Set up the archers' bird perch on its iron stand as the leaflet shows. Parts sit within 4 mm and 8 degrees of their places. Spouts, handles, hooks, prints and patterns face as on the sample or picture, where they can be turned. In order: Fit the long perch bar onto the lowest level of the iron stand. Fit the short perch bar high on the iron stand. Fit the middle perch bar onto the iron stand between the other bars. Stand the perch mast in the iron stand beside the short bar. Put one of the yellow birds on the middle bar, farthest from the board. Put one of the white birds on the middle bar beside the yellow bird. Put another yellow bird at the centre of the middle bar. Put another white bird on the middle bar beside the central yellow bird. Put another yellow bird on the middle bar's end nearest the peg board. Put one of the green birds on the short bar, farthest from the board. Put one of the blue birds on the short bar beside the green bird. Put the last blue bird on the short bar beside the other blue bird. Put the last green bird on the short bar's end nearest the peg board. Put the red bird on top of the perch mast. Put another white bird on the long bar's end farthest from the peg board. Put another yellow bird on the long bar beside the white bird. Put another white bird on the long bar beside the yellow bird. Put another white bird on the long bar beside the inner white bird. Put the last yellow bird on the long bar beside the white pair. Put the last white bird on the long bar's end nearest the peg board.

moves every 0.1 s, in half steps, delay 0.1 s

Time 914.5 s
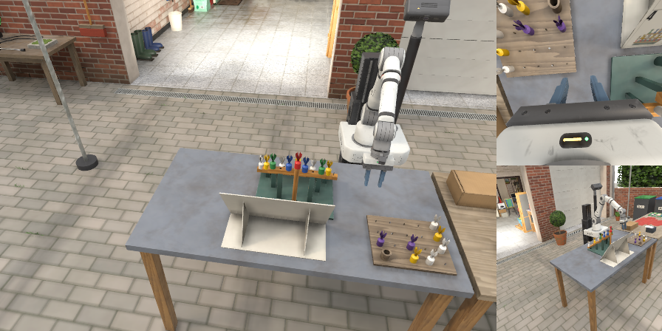C539 R629739499496598479401500516042e650643597

R571518402
R567520400
R563522398
R559522398498500500500
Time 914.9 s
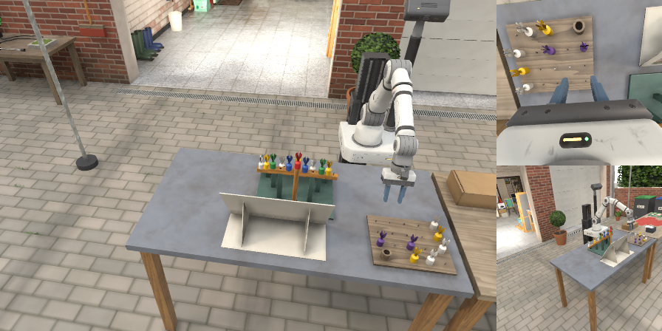C539 R640743482496598478401500516042e654653581

R553524394
R549524392
R545532395
R541542397
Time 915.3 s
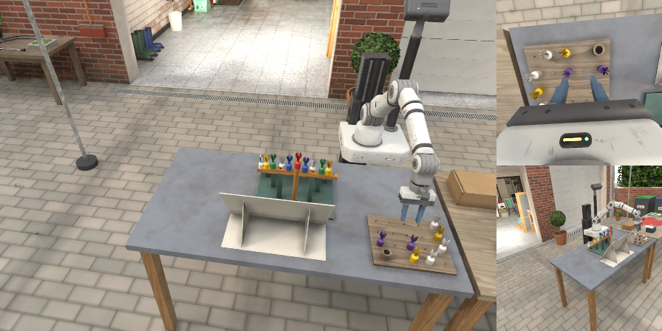C539 R650748460496598478401499516042e657669564

R533550417
R520556445
R509548476
R504532492
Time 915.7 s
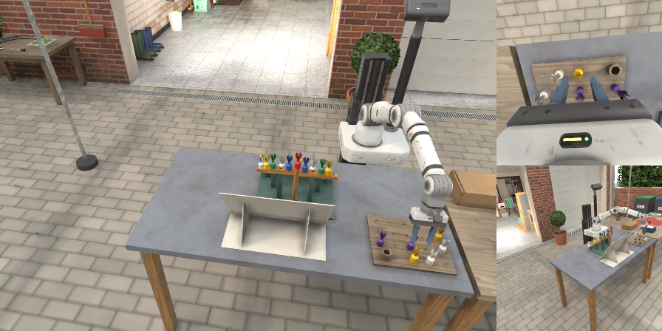C539 R655759448496597478401500516042e660685553

R500514498
hold
hold
hold
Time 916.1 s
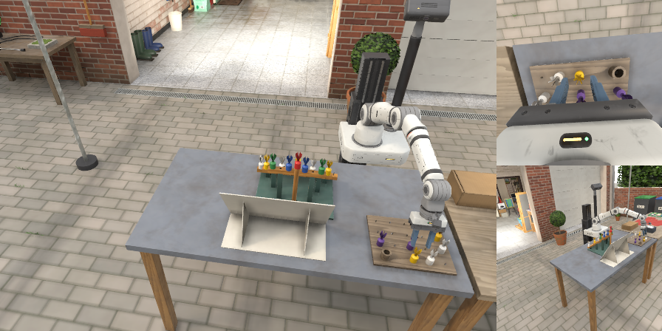C539 R655761448496597477401500516042e660686553

R500500500
R500506500
R500530502
R502558502498500498500
R502580502
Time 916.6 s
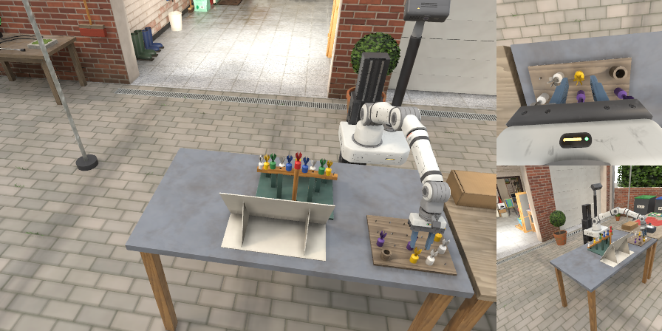C539 R655768448497597477401500516042e659687552

R500586500
R500572500
R500550500
R500524500
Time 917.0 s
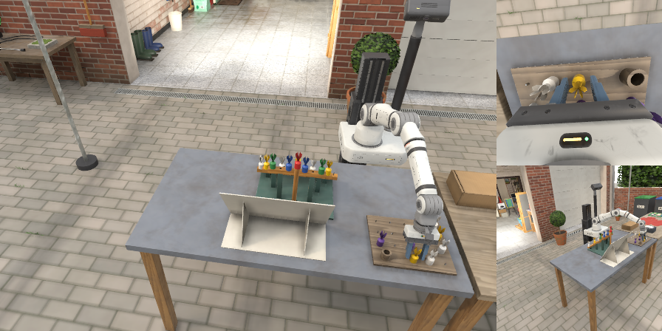C539 R655781448497597477401501516042e659692550

hold
R500500500
hold
hold
R500498500500500500478
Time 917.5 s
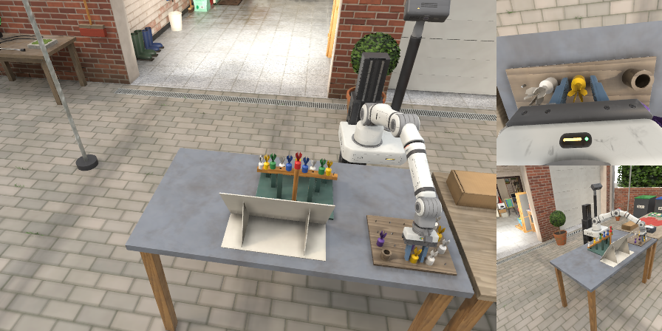C539 R655782448497597477401501516042e659693550

hold
hold
hold
hold
hold
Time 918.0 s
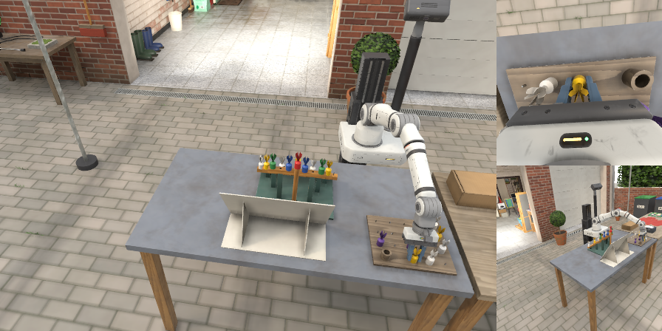C539 R655782448497597477401501516025e659693550

hold
R500500500500500500492
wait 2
R500498500
R500494500
R500478500
R500456502
R496430510
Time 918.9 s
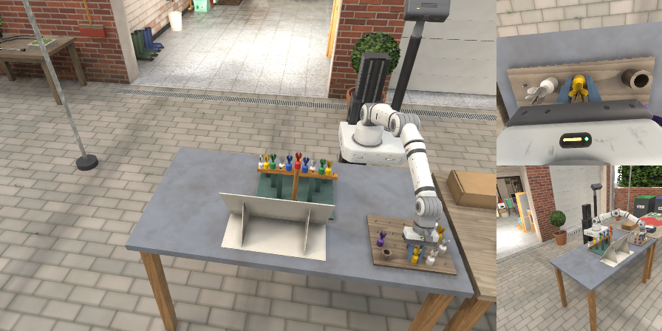C539 R655778448497597477401501516025e659691551

R489410528
R478406551
R468420575
R463440593
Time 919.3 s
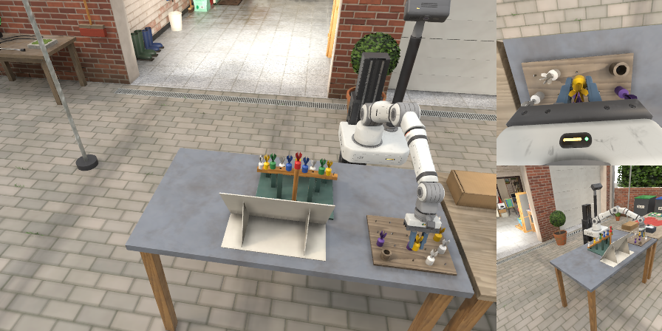C539 R652762455497597476401501516025e658675560

R459456601
R457468605
R455478607
R455484607
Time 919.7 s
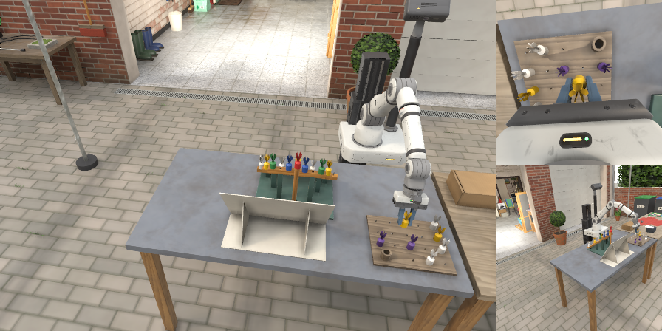C539 R644754475497597476401501516025e654657576

R455486607
R455490607
R451492608
R449492608
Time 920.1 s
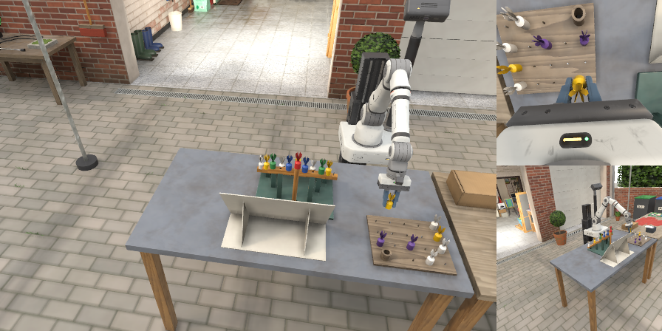C539 R636752496497597476401501516025e652646592

R447492606
R445492604
R443494602
R439494600
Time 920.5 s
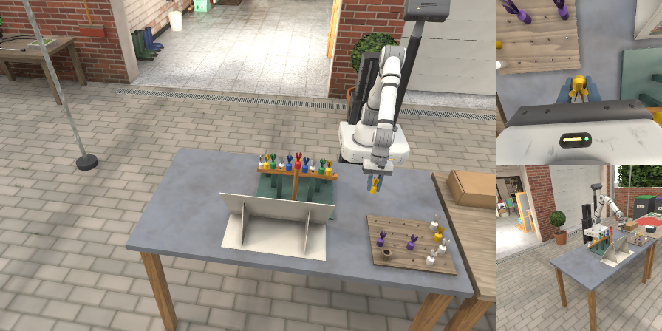C539 R625750518497597476401501516025e650639607

R435494598
R431494596
R427496592
R423498589
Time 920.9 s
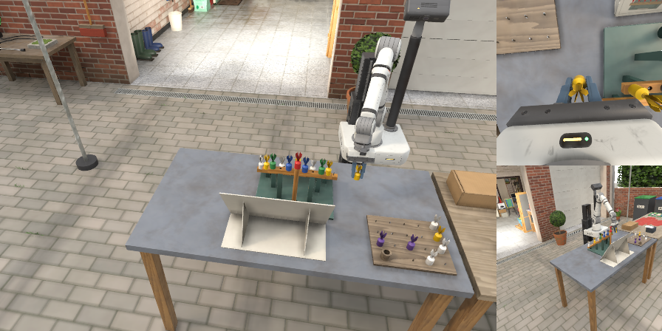C539 R612749537497597476401501516025e649635619

R419498585
R412498579
R408498575
R402500569
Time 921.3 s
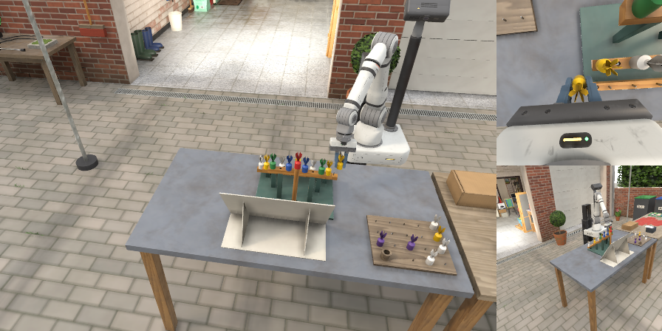C539 R594748556498597476401502516025e646635625

R398500563
R394502555
R391502546
R387506538
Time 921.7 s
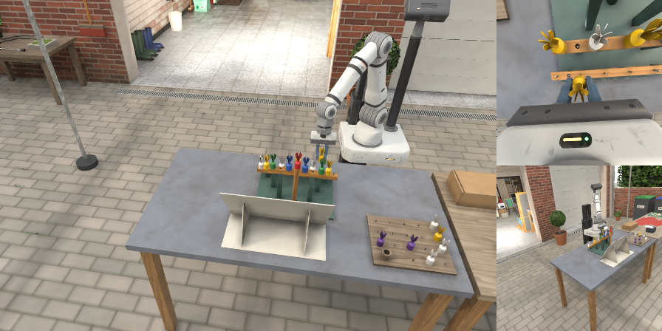C539 R576748567498597476401502516025e637636625

R385506530502502502500
R383506522
R382506514
R384512506
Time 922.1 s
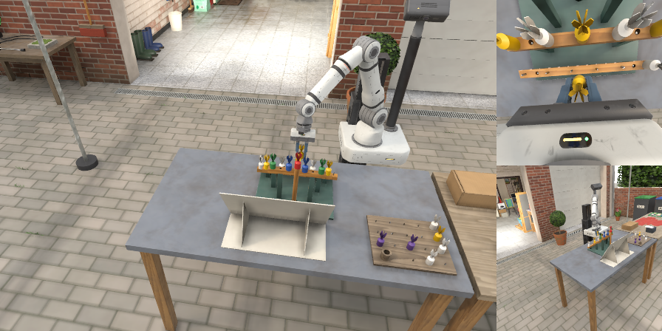C539 R553750573497597477401501516025e622642622

R386518502
R404528499
R432538498
R466540497
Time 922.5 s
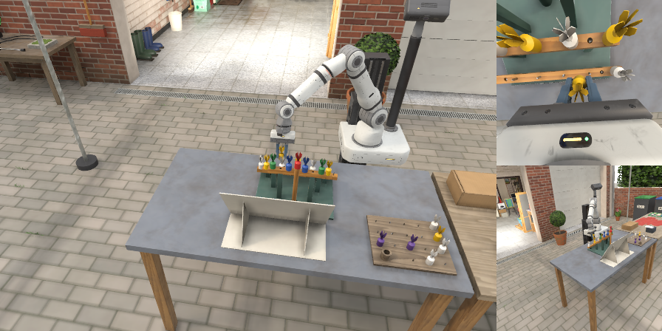C539 R532754573498597477401501516025e607651619

R488528498
R498514500
hold
hold
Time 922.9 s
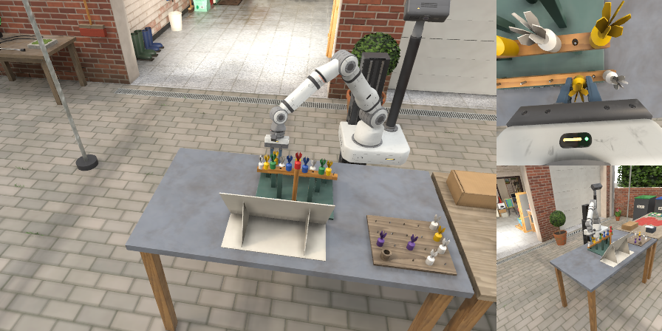C539 R530759573497597477401501517025e605653618

hold
R500514500
R500530500
R500538500
R500534500
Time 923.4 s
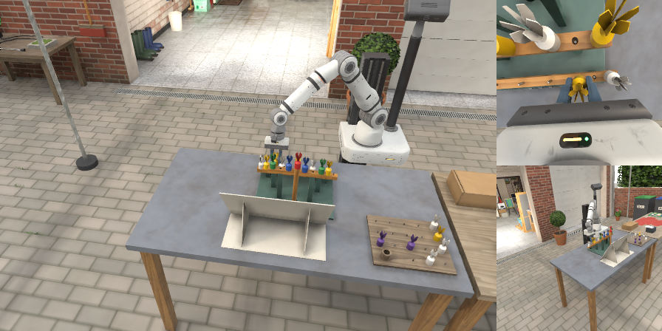C539 R530763573497597477401501517025e603654617

R502526500
R500522500
R500512500
hold
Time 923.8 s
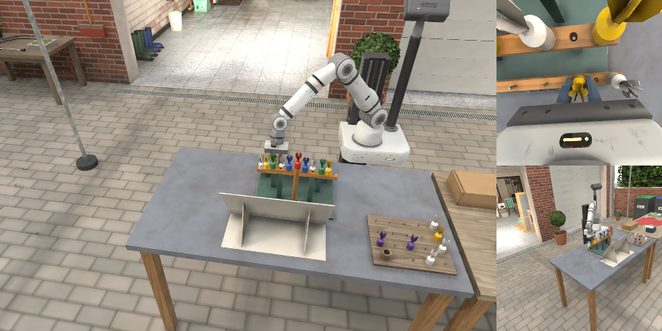C539 R530768573497597477401501517025e601656616

hold
R500502500500500498517
hold
hold
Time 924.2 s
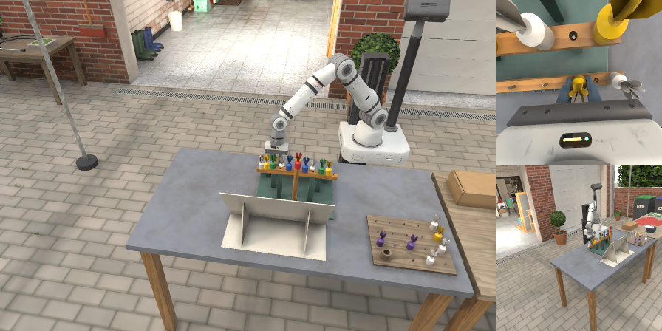C539 R530768573498597476401502517038e601656616

hold
hold
R500496500
R500490500500500502500
R500472500
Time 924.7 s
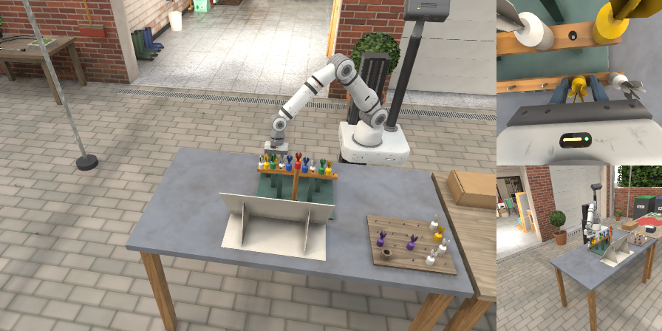C539 R530768573497597477401501517042e601656616

R500454500
R500422500
R500400500
R506384496
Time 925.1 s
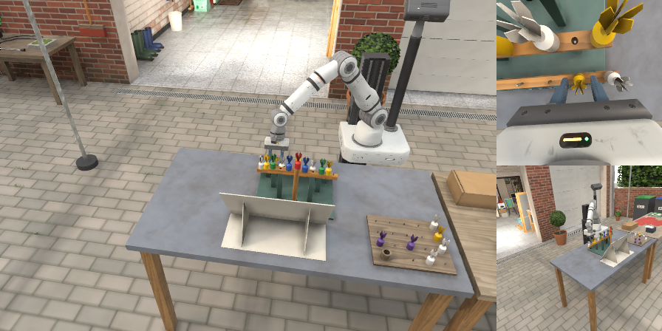C539 R530757573497597477401501517042e607651619

R514386494502500498500
R535398481
R561416470504500500500
R585440457504500500500
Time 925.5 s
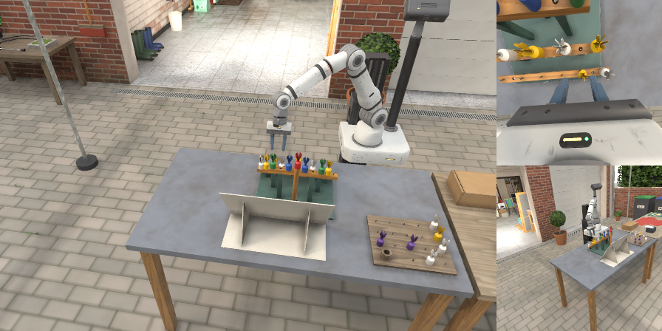C539 R536734570497597478401501517042e617645621

R594458451504500500500
R600478449504498498500
R602488449504498498500
R604498449504500498500
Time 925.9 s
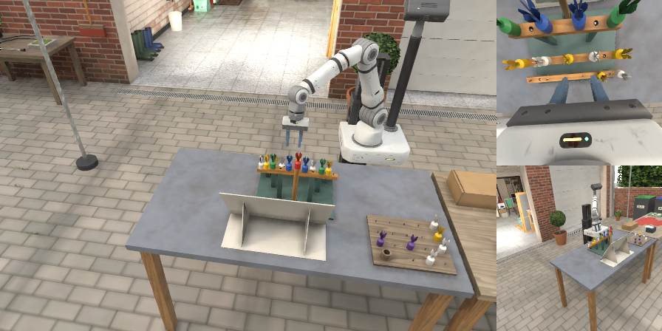C539 R556727559497598481401501516042e630639620

R604504449504500498500
R604510447504500498500
R604512449504500498500
R602514449504500498500
